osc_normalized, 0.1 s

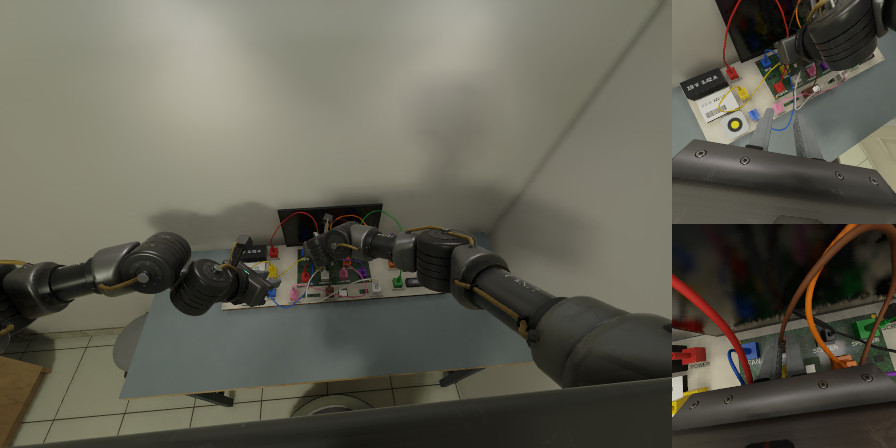R 627 -8 65, 58 0 -82, 0 -100 0, 8. L 441 126 223, 45 -38 -81, -65 -76 0, 29. Base. Head -5 52. Camera 123 -7 827, 62 -5 -79, -9 -100 0

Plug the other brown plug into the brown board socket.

[0.000, 0.000, -0.019, 0.001, 0.013, -0.002, 0.99, 0.000, 0.000, 0.000, 0.000, 0.000, 0.000, 0.48, 0.000, 0.000, 0.000, 0.000, 0.000]
